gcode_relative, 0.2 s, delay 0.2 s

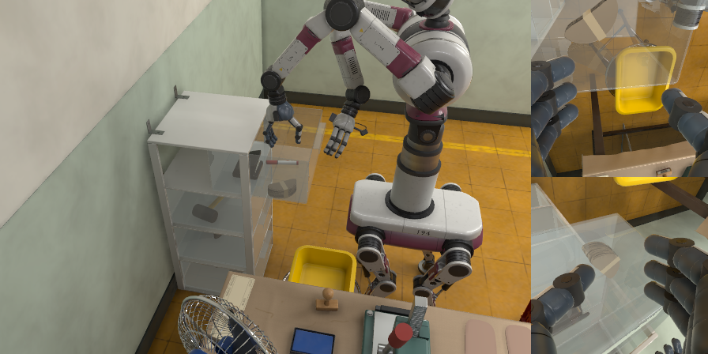R 362 78 827, 31 61 -73, -25 79 56, 42, tips 0 -30 145, 23 29 147, 0 29 147, -23 29 147. L 518 178 924, -19 8 -98, -98 5 20, 73, tips 0 46 145, 23 -44 147, 0 -44 147, -23 -44 147. Camera 256 1546 1882, 19 -75 -63, -97 -23 -2

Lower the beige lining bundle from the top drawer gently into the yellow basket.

T1 G91 G1 X2.8 Y-1.3 Z-7.4 A1.3 B-2.5 C-1.7 S41.9
T2 G91 G1 X-2.5 Y-17.7 Z-1.8 A-1.7 B-1.2 C-5.2 S73.2
